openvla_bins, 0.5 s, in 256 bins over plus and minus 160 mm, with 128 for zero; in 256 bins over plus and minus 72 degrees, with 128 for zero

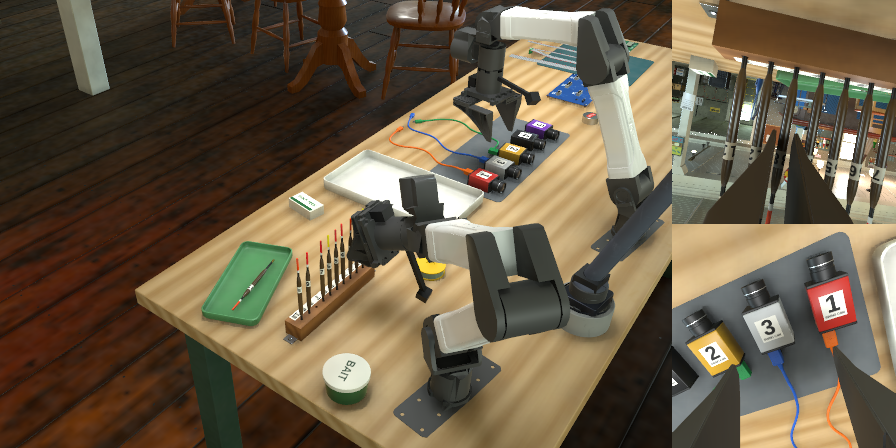R 377 -212 1534, 3 83 56, -76 39 -52, 75. L 34 57 1213, -71 1 70, -62 46 -64, 14. Camera 839, -1 -81 -58

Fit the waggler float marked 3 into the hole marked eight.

128 128 128 128 128 128 255 140 124 119 131 129 127 47
